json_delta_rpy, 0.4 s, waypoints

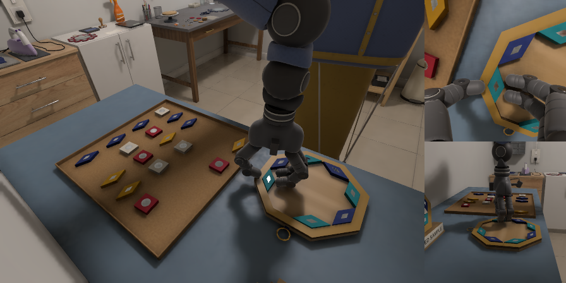R 716 -94 22, 1 0 -100, -21 98 -1, 33, tips 0 -29 158, 15 26 160, -15 27 160. Camera 1103 -26 461, -67 -38 -64, -46 89 -5

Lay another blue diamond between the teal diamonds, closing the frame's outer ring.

{"arm": {"position": {"x": -0.4, "y": -2.2, "z": 8.3}, "thumb": {"thumb_x": 0.0, "thumb_y": 0.3, "thumb_z": 0.5}, "index": {"index_x": 0.0, "index_y": 0.4, "index_z": -0.1}, "middle": {"middle_x": 0.0, "middle_y": 0.2, "middle_z": 0.4}}}
